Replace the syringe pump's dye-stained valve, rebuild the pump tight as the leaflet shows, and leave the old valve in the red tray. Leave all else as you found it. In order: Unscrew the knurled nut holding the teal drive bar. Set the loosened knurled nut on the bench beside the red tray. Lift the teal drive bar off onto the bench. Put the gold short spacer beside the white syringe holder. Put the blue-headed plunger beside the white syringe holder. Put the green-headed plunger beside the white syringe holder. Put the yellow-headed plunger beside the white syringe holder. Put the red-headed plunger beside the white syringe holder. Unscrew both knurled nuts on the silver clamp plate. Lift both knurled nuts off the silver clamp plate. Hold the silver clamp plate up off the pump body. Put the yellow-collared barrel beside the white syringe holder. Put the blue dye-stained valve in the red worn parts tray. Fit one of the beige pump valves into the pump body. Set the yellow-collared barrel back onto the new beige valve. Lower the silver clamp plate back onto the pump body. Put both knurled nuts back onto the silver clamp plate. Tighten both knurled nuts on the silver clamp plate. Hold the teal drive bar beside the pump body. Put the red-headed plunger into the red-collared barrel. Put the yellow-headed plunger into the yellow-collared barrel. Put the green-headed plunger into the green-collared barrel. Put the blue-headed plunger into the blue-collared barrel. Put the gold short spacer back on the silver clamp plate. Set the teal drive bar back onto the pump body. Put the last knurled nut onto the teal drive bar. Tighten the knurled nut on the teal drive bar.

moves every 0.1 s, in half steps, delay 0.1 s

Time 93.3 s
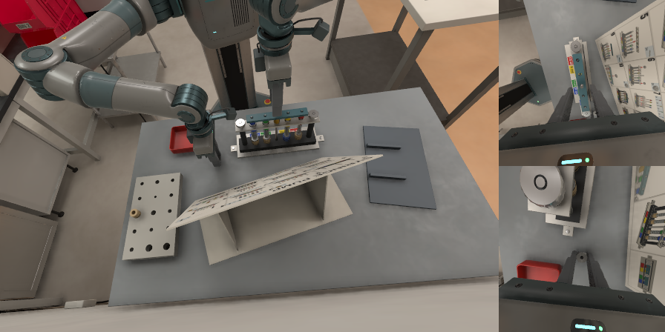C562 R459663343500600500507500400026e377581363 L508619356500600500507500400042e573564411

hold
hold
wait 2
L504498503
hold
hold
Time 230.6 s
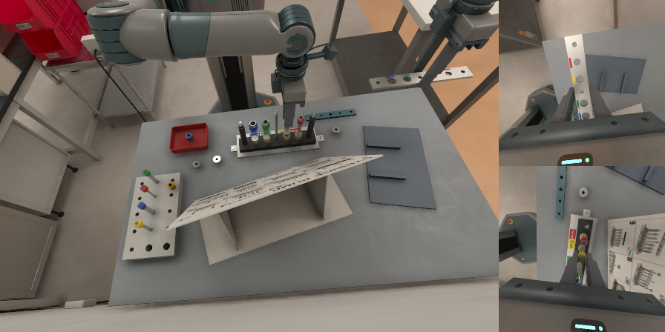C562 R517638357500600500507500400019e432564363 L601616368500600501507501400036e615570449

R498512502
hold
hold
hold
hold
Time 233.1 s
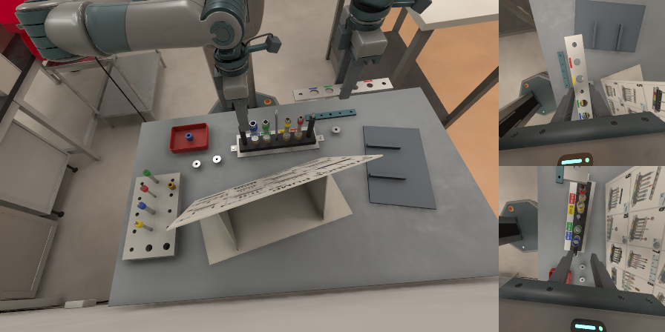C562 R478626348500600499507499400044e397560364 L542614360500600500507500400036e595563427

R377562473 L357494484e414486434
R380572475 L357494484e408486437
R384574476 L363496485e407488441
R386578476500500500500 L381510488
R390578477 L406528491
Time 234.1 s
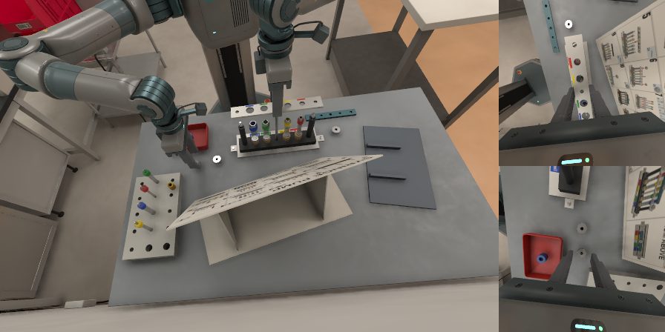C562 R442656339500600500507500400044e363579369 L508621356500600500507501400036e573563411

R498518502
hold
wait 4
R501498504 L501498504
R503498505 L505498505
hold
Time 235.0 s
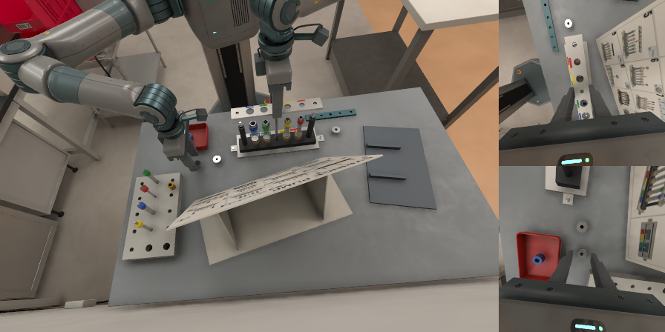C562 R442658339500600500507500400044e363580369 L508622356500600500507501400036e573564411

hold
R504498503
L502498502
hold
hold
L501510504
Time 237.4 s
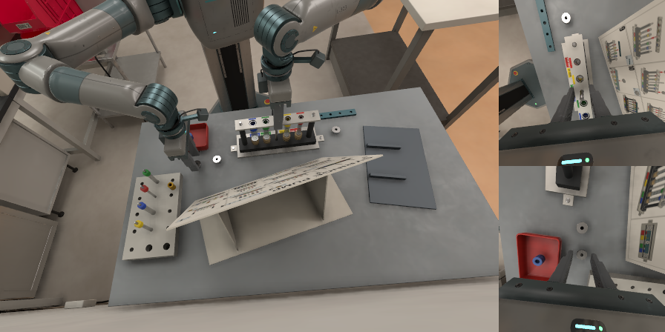C562 R442658339500600500507500400044e363580369 L509636356500600501507501400036e575570410

hold
L500500502
hold
hold
R502514502 L502500502500500500516
R502530502
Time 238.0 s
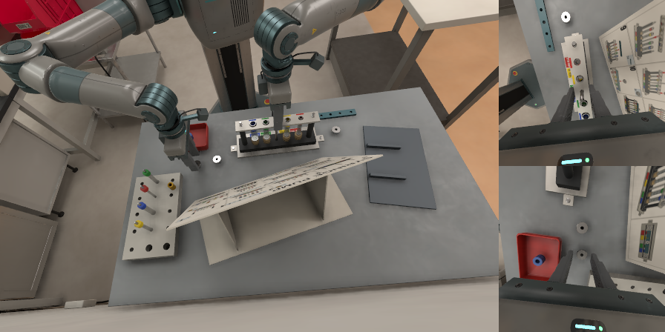C562 R442659339500600500507500400044e363580369 L509636357500600501507501400047e575571410

R502530502
R502520502 L500496502
L499482504
R499500504500500500460 L503466505498500500492
R499498504500500500460 L515448506
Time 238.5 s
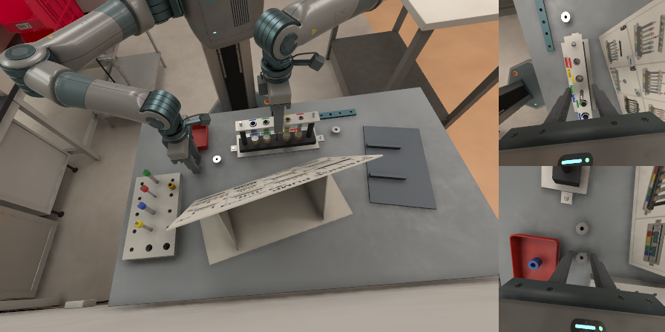C562 R442663339500600500507500400027e363582368 L509635357500600500507500400044e575570410

R500498502500500500473 L533440509
R502498502 L565450513
L594470519
L618486522e578504551
L628498524e583510558
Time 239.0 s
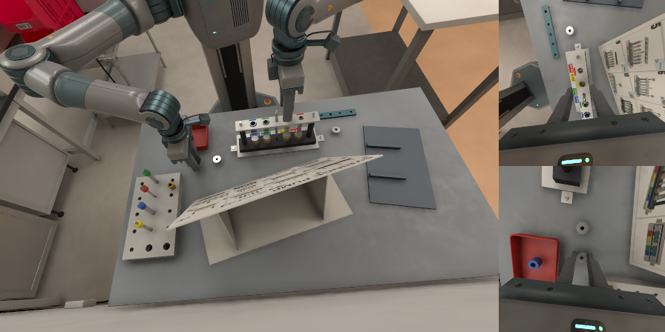C562 R442663340500600500507500400026e363583368 L522626359500600500507500400044e584567417

L628512526e581520558
L624530525e577530557
L612556524e570544550
L600578520e561554543
L584596518e553560538
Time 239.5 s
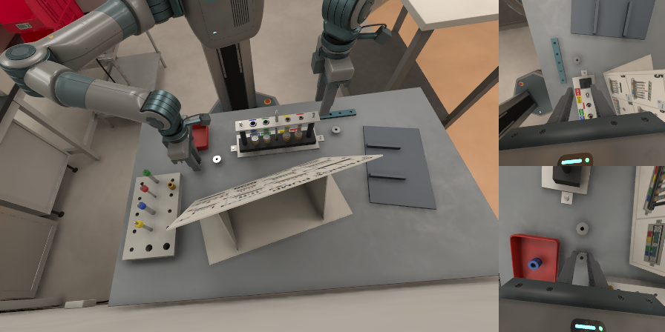C562 R442663340500600500507500400026e363583369 L545632363500600500507500400044e601573429

L574604516e544558532
L557602514
L539592509500500500500
L521572507
L510552503
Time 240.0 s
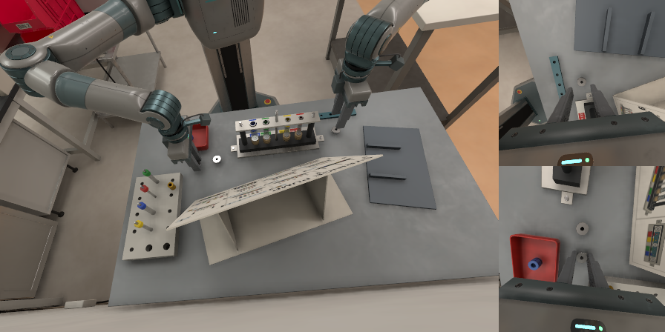C562 R442663340500600500507500400026e363583369 L558653365500600500507500400044e608584434

L504530503
L502516502
hold
hold
hold
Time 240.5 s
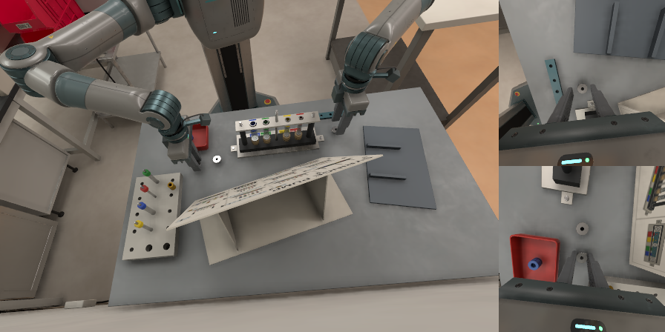C562 R442663340500600500507500400026e363583369 L559658365500600500507500400044e608587434

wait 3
R498498502 L498498502
hold
hold
L500502500
L500510500
L500520500
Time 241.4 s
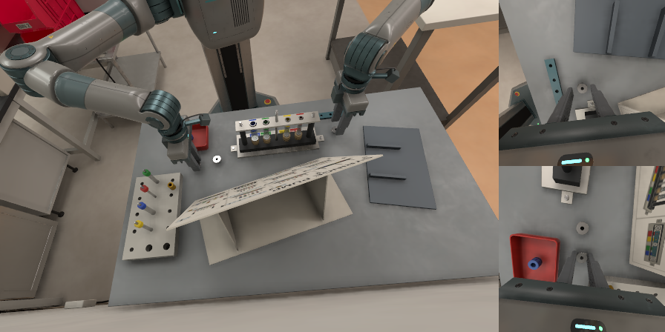C562 R442663340500600500507500400026e363583369 L558659365500600500507500400044e608587434

L500526502
L500522502
L500514502
hold
hold
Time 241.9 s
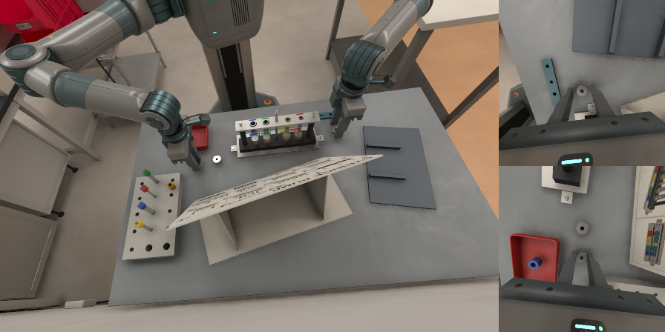C562 R442663340500600500507500400026e363583369 L558663365500600500507500400044e608589434

hold
L500500502500500500460
L500498502500500500460
L500498502500500500473
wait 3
R500494502 L500494502
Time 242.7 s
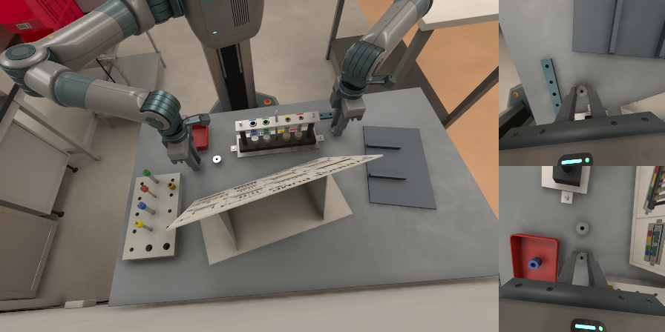C562 R442663340500600500507500400026e363583369 L558663365500600500507500400027e608589434

R502486502500498500500 L500484502500498500500
R505462505500490500500 L498460502500490500500
R513440508500478500500 L494432501500474500500e492462497
R530422514500448500500 L486408498500444500500e485446492
R546416520500420500500 L477396495500412500500e478438487
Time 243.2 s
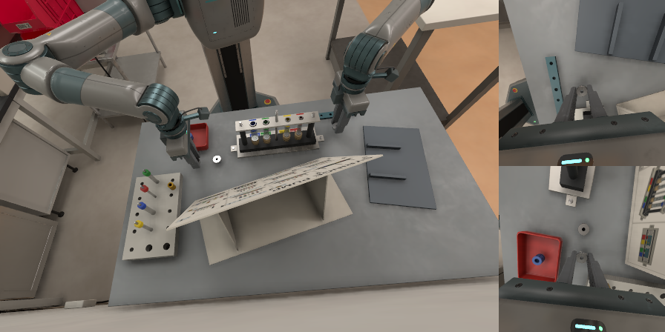C562 R445654341500600500524500403026e364579369 L557652365500600500526500404027e608584434

R557420524500398500500 L471398492500390500500e472440482
R563426525500388500500 L469402492500380500500e468436481
R565430527500384500500 L469410494500376500500
R567432527500384500500 L467418493500376500500
R565432529500384500500e563474484 L467432493500376500500
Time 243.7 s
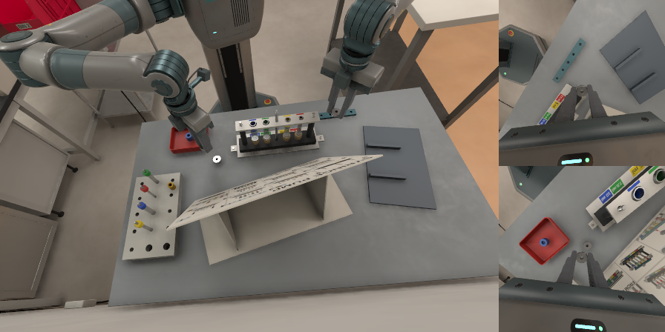C562 R458639346500600500586500450026e374573366 L551634363500600500590500457027e602571431

R567434527500384500500e567474485 L469442494500376500500
R567434527500382500500e566474487 L469454494500374500500
R567436527500382500500e566480487 L469462494500374500500e467456487
R565440529500382500500e566484489 L467468493500374500500e467458487
R563446529500384500500e566488489 L467470493500376500500e467460487
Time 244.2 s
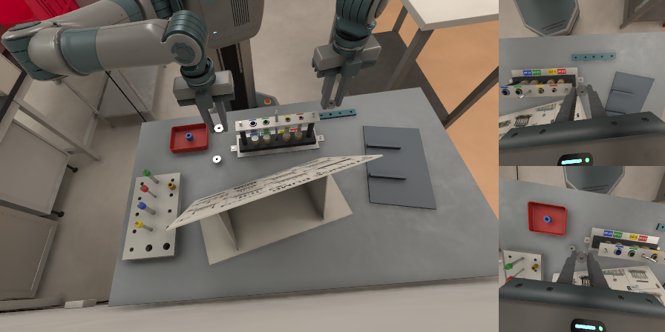C562 R472626351500600500595500531026e387568363 L544625361500600501590500543027e596561429

R559458526500394500500e562494490 L469474494500378500500e467464487
R551472523500406500500e556500490 L471478494500382500500e469466490
R544492518500424500500e544510490 L473484494498394500500
R532510515500442500500e534518491 L477488495498408500500
R521524511500462500500e521522491 L478494497498424500500
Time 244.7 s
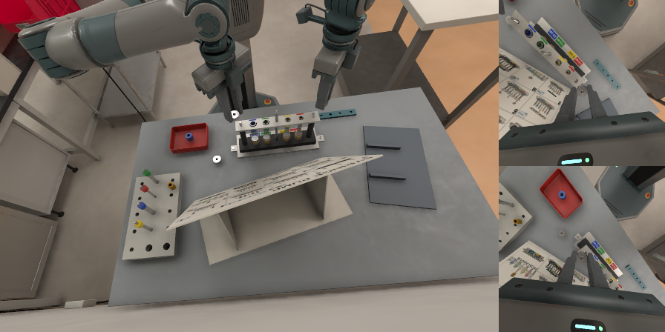C562 R481623354499600500562500578026e397567361 L538622359500600500535500594027e590554427

R511530508500478498500e509522493 L482498498500434500500
R503524505e503518494 L484506498500440500500
R500516502 L486512498500444500500
L488522498500456500500
L492528501500470500500
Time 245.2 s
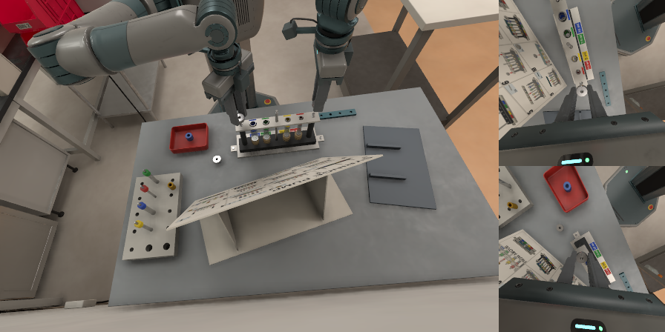C562 R482627355500600500557500582026e398570360 L535624358500600501496499600027e587552426

L496526501
L498518502
hold
L500502502500498500500
hold
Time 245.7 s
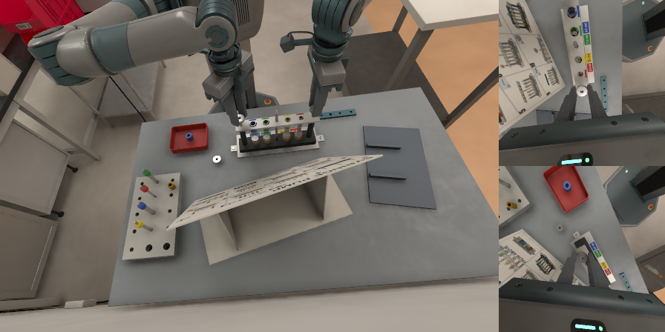C562 R482627355500600500557500582026e398570360 L535627358500600501491500600027e587553425

hold
hold
R500514502 L499514504
R500528502 L499528504
R500530502 L499530504
R500518502 L500520502
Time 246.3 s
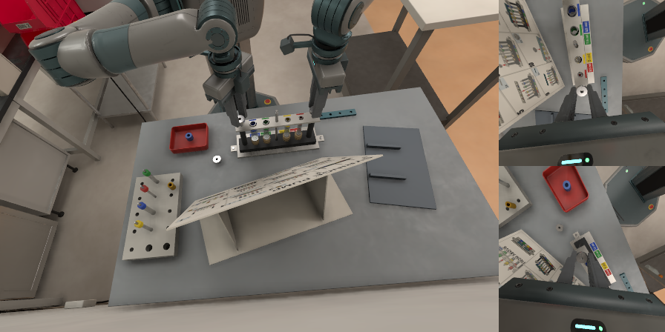C562 R482631355500600500557500582026e398572360 L535631358500600500491500600027e587555425

R500508502
hold
hold
R502502502500546500500 L502502502500546500500e503512496
R502502502500594500500 L502502502500592500500
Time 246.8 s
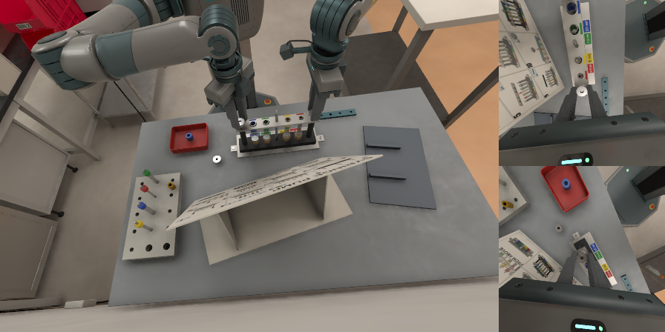C562 R482632355500600500561499579026e398573360 L535632358500600500496500600026e588555425

R502502502500630502500e505480505 L502502502500628500500
R502502502500642502500 L502502502500642500500
R502502502500646500500 L502502502500646500500e509536491
R502502502498646500500 L502502502500648500500
R502502500498648500500e505470509 L502502502500648500500e507532491
